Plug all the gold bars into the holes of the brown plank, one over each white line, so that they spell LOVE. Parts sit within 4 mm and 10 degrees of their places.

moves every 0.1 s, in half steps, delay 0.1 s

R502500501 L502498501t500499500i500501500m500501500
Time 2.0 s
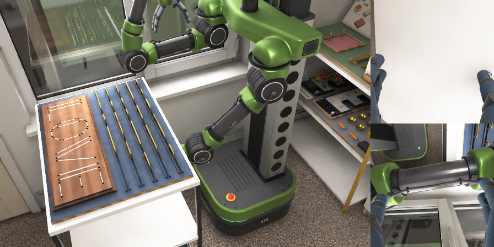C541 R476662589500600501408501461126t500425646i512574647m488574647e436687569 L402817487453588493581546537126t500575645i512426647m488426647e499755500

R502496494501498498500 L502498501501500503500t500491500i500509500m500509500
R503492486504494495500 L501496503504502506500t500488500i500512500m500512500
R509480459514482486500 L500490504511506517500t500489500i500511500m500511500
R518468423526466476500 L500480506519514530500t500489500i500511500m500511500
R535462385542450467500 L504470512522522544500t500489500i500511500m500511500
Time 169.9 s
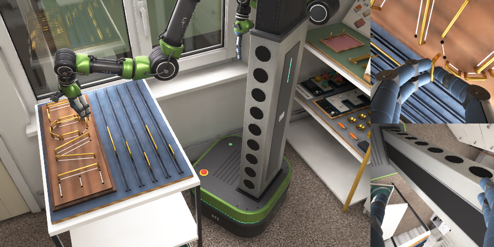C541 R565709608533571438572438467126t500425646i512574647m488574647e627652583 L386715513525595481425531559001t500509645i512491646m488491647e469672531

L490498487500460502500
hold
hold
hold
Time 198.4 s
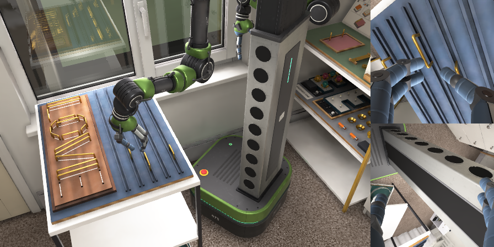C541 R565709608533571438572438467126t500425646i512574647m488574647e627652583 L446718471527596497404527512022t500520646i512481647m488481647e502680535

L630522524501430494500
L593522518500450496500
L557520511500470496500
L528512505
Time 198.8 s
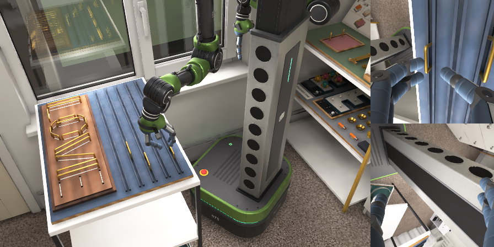C541 R565709608533571438572438467126t500425646i512574647m488574647e627652583 L469721475528596509408529472022t500520646i512481647m488481647e510679549

hold
hold
hold
hold
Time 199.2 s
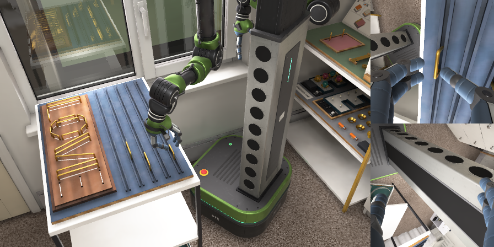C541 R565709608533571438572438467126t500425646i512574647m488574647e627652583 L472723476528595511411531467022t500520646i512481647m488481647e511679551

hold
hold
L498502500
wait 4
L500510502t500495500i500505500m500505500
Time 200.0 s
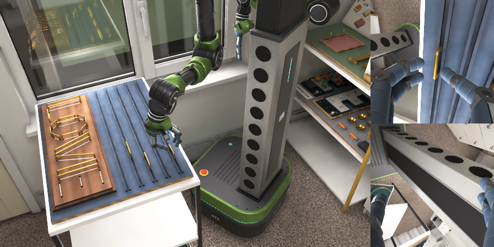C541 R565709608533571438572438467126t500425646i512574647m488574647e627652583 L472723476529595511411531467022t500520646i512481647m488481647e511679551

L500520502498500500500
L500526502t500495500i500505500m500505500
L500522500t500495500i500505500m500506500
L500514500t500495500i500505500m500505500
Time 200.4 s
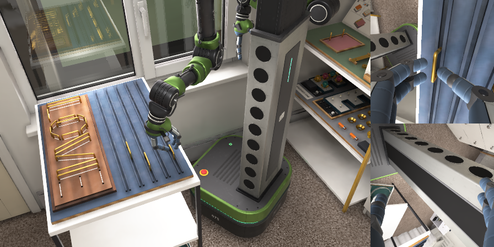C541 R565709608533571438572438467126t500425646i512574647m488574647e627652583 L472726476529595511411531467013t500515646i512485647m488486647e511679551

Lt500495500i500505500m500505500
Lt500495500i500506500m500506500
Lt500495500i500506500m500506500
Lt500499499i500501499m500502499
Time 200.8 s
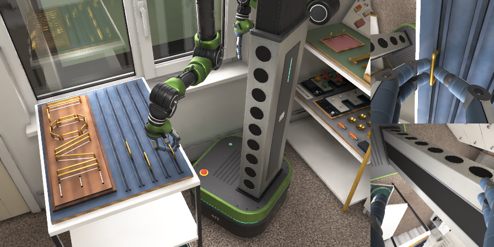C541 R565709608533571438572438467126t500425646i512574647m488574647e627652583 L472727476529595510411531467003t500511646i512490647m488491647e511679552

L500498502t500495497i500504497m500504497
L500488500t500491495i500507496m500507496
L500472500t500488494i500508496m500508496
L498452500t500489495i500508497
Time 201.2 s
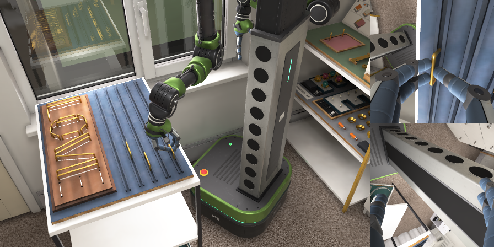C541 R565709608533571438572438467126t500425646i512574647m488574647e627652583 L472727476529595510411531467001t500510645i512491646m488491646e511679552

L494438499t500490496
L477438493
L452446482
L410466465
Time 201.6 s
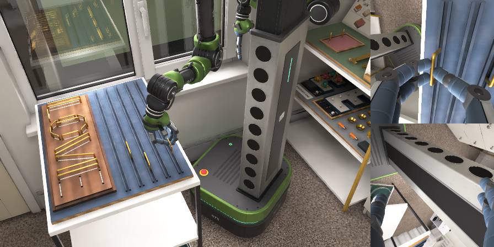C541 R565709608533571438572438467126t500425646i512574647m488574647e627652583 L470718475529595510411530467001t500509645i512491646m488491646e510679550

L369482449
L337494437
L317498431
L309498428
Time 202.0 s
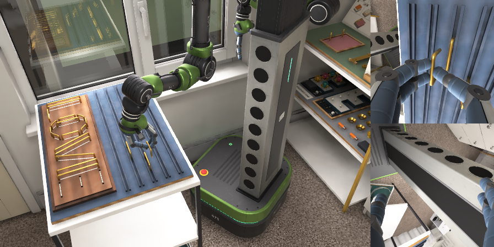C541 R565709608533571438572438467126t500425646i512574647m488574647e627652583 L453715468529595510411531467001t500509645i512491646m488491646e502680535

L308498428
L308496428500498502500
L313496428
L331496434
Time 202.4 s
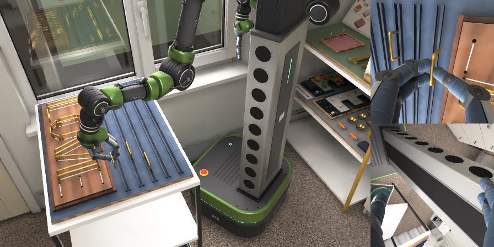C541 R565709607533571438572438467126t500425646i512574647m488574647e627652583 L418715455530595511411532467001t500509645i512491646m488491646e481674516

L358496446
L400496463
L440498476
L473498489
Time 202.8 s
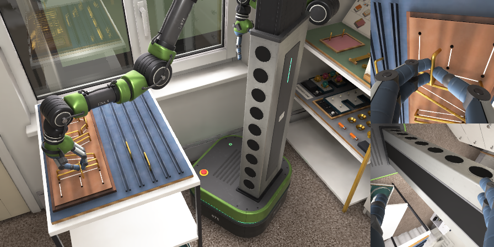C541 R565709607533571438572438467126t500425646i512574647m488574647e626652583 L396714447530595511411532466001t500509645i512491646m488491646e462661503

hold
hold
hold
hold
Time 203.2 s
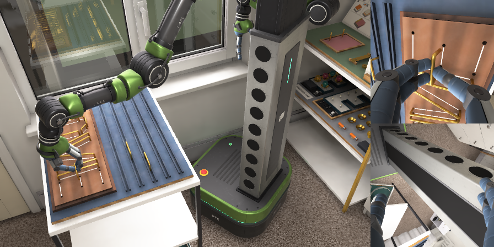C541 R565709608533571438572438467126t500425646i512574647m488574647e626652583 L394714445529595511411531466001t500509645i512491646m488491646e459659501

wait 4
L502510500500502498500
L502524500502504496500
L502536500
L502538502502502496500
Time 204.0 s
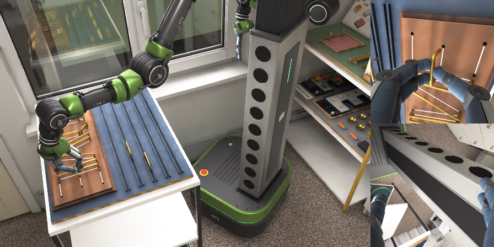C541 R565709608533571438572438467126t500425646i512574647m488574647e626652583 L394716445530595511411532467001t500509645i512491646m488491646e459658501

L502534502
L502528502
L502522502
L502518500
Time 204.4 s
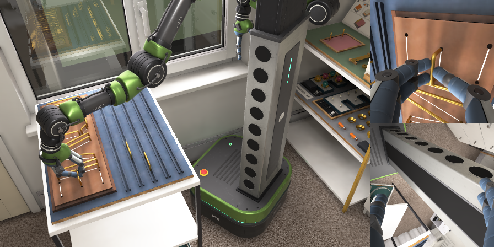C541 R565709607533571438572438467126t500425646i512574647m488574647e626652583 L394722445532594512411534468001t500509645i512491646m488491646e458657500

hold
hold
hold
hold
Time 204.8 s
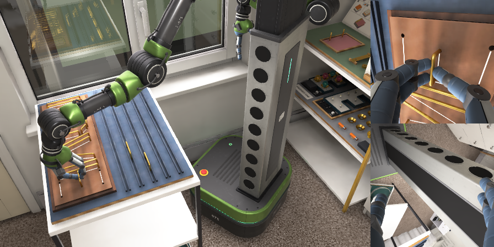C541 R565709608533571438572438467126t500425646i512574647m488574647e626652583 L394724445531594512411534468001t500509645i512491646m488491646e458657500

Lt500496498i500504498m500505498
L502498500t500501500i500501500m500501500
Lt500502500i500498500m500499500
L502496500t500503500i500497500m500497500
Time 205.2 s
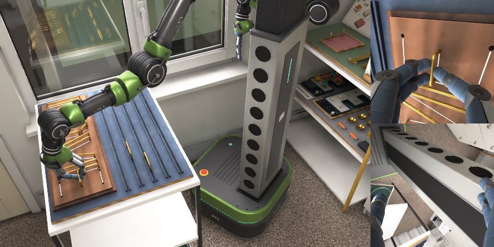C541 R565709608533571438572438467126t500425646i512574647m488574647e626652583 L394724445531594512411534468003t500510645i512490646m488491647e458657500

L498488500t500503500i500496500m500496500
L496478500i500497500
L494478499
Lt500501500
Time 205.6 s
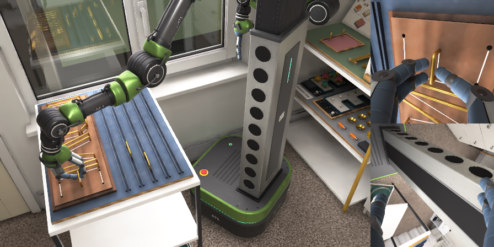C541 R565709607533571438572438467126t500425646i512574647m488574647e626652583 L393722445531594512411533468009t500513645i512487646m488487647e458657499

Lt500501500
hold
hold
L506496503494498513500t500496500i500505500m500505500
L507496505489498525500
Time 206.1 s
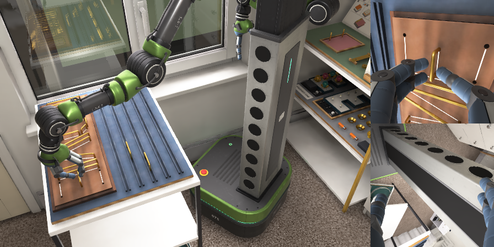C541 R565709607533571438572438467126t500425646i512574647m488574647e626652583 L393721445531594512411533468011t500514645i512486646m488487647e457657499

L509496505489498525500m500505500
L507500505t500496500i500505500m500506500
L504508502t500496500i500505500m500505500
L502520502t500496500i500505500
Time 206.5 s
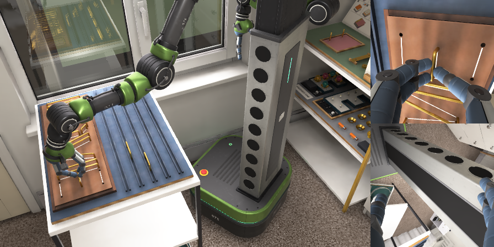C541 R565709608533571438572438467126t500425646i512574647m488574647e626652583 L394721445520598507408521466000t500509645i512492647m488493647e464663504

L502532502t500498499i500502499m500503499
L504538502t500496498i500503498m500505498
L505534505
hold
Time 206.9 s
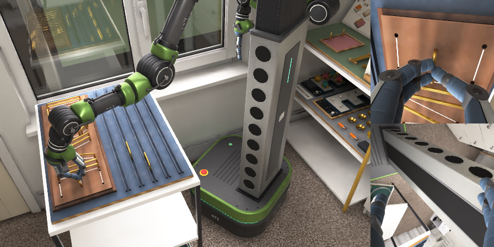C541 R565709608533571438572438467126t500425646i512574647m488574647e627652583 L394725445519598507408520466000t500507644i512495646m488495646e464663504

L505520505
hold
hold
L506508503t500499500i500502500m500502500
L505498505t500501500i500501500m500501500
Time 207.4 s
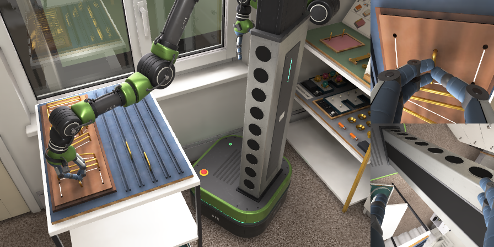C541 R565709608533571438572438467126t500425646i512574647m488574647e627652583 L394725445519598506408520466000t500507644i512494646m488494646e464663504

L506486503t500502500i500499500m500499500
L507474505t500503500i500497500m500497500
L523464509t500504500i500495500m500495500
L546458518500500498500t500508500i500491500m500490500
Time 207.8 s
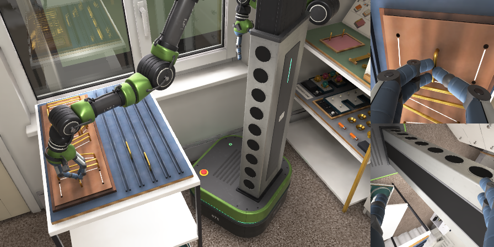C541 R565709607533571438572438467126t500425646i512574647m488574647e627652583 L394724445520598507408521466000t500509644i512494646m488494646e465664504

L585468531502500496500t500509501i500490501m500489500
L620482543503500494500t500508501i500491501
L649494553503500492500
L664500559503500490500
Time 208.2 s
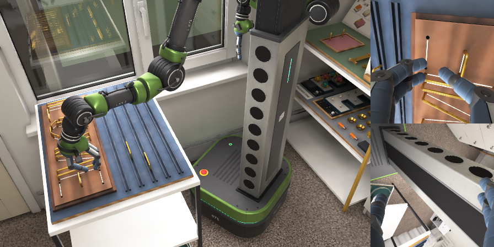C541 R565709608533571438572438467126t500425646i512574647m488574647e626652583 L408718450521597508409523466018t500518645i512483646m488483646e472669509

L672504562503500490500
L670510562505500491500
L654516558505500491500
L631522549503500490500
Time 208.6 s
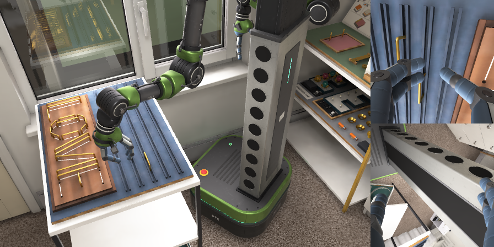C541 R565709608533571438572438467126t500425646i512574647m488574647e627652583 L435719460525596509410527466021t500520645i512481647m488481647e490677523

L592522536
L556518521
L527512509
hold
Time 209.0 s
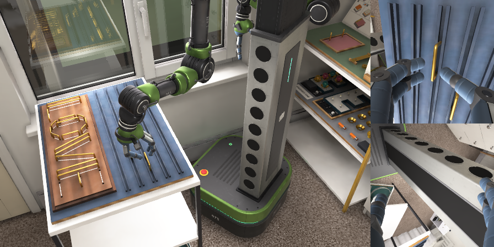C541 R565709608533571438572438467126t500425646i512574647m488574647e627652583 L450722465528595510411530467021t500520645i512481647m488481647e500680533

L504502502
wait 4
L500500502
hold
hold
L500510502t500496500i500505500m500505500
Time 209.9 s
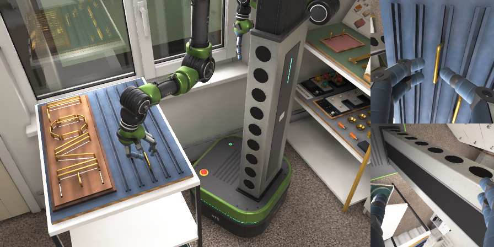C541 R565709608533571438572438467126t500425646i512574647m488574647e627652583 L450723466529595510411531467021t500520645i512481647m488481647e501680534

L500522502
L498526502t500495500i500505500m500505500
L498522502t500495500i500505500m500505500
L498512500t500496500i500505500m500505500
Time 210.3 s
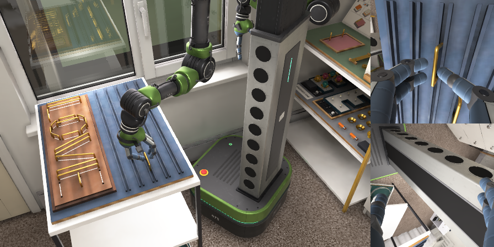C541 R565709608533571438572438467126t500425646i512574647m488574647e627652583 L450726466529595510411531467012t500515645i512486647m488486647e501680534

Lt500495500i500505500m500505500
Lt500495500i500506500m500505500
Lt500495500i500506500m500505500
L502500502t500499499i500502499m500502499
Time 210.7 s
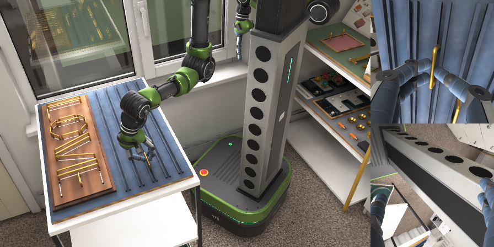C541 R565709608533571438572438467126t500425646i512574647m488574647e627652583 L450727466529595510411531467003t500511646i512491647m488491647e501680534

L502498502t500495497i500505497m500504497
L502488502502500500500t500491495i500507496m500507496
L500472500t500489495i500508496m500508496
L500452500t500490496m500507497
L496438500
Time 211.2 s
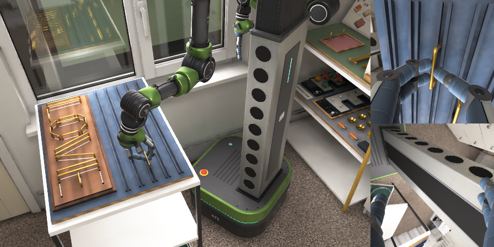C541 R565709608533571438572438467126t500425646i512574647m488574647e627652583 L450726466529595511411531467001t500510645i512492646m488491646e501680534

L481436494t500491496
L460446485
L423464470
L393482456
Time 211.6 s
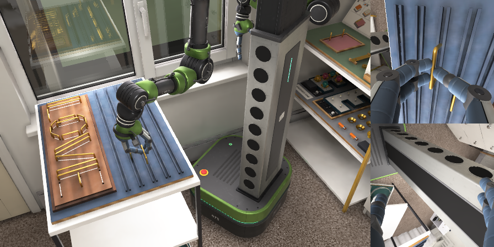C541 R565709608533571438572438467126t500425646i512574647m488574647e627652583 L448716465529595511411531467001t500510645i512492646m488491646e498679531

L364494447
L352498441
L360498446
L381496455
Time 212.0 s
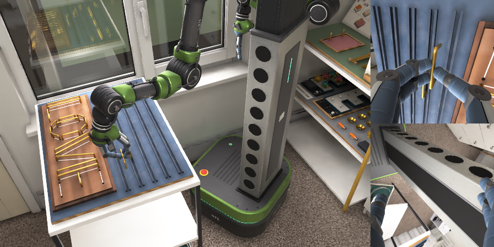C541 R565709608533571438572438467126t500425646i512574647m488574647e627652583 L428715457529595511411532467001t500510645i512492646m488491646e485675518

L415496469
L450496482
L477498491
hold
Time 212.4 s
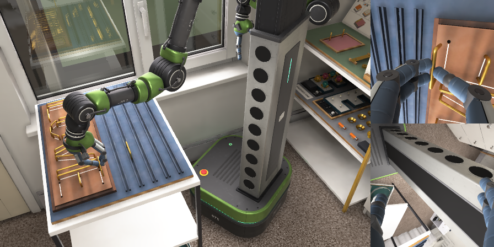C541 R565709607533571438572438467126t500425646i512574647m488574647e626652583 L412714450529595511411532467001t500510645i512492646m488491646e473669509

hold
hold
L502510500498498502500
L502524500498496504500
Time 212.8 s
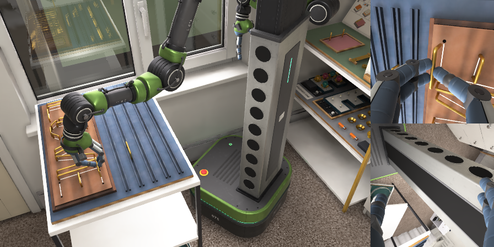C541 R565709608533571438572438467126t500425646i512574647m488574647e626652583 L411714450529595511411531467001t500510645i512492646m488491646e472669508

L502534500
L502538502500498504500
L502532502
L502528502
